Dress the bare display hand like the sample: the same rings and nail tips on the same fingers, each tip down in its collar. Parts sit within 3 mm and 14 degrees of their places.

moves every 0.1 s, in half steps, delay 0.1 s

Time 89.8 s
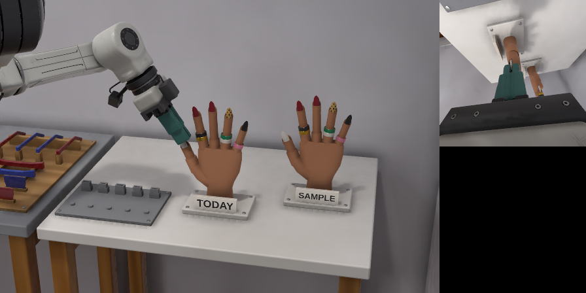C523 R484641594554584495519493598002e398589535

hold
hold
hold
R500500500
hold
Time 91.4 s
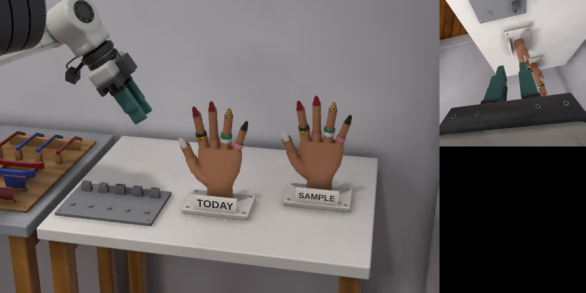C523 R461625588554584495519493598038e379583526

R493498497500500500540e494494499
R500500500500500500540
R500498500500500500538
hold
hold
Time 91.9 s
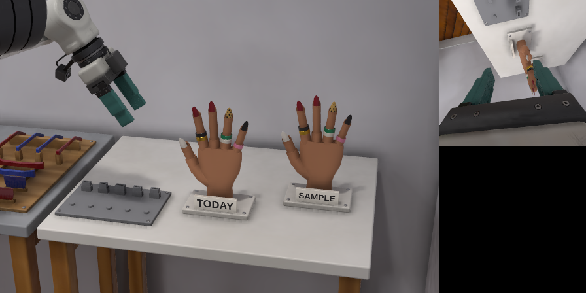C523 R460624588554584495519493598079e378583525

hold
hold
R502500499
hold
hold
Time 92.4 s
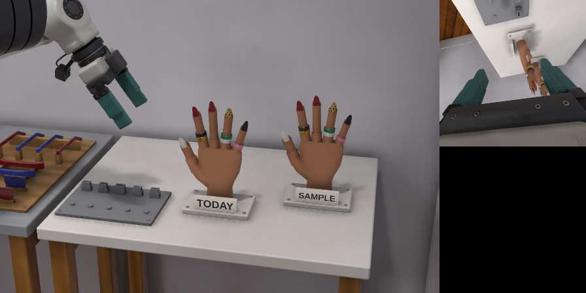C523 R460624588554584495519493598094e378583525

hold
hold
hold
hold
hold
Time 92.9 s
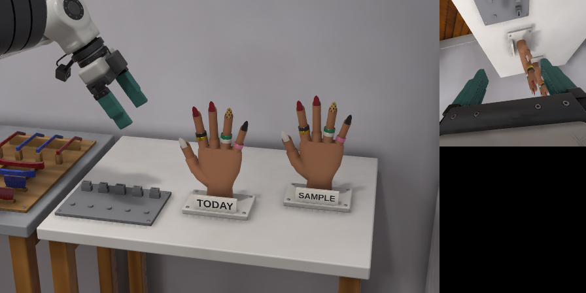C523 R460624587554584495519493598094e378583525

done
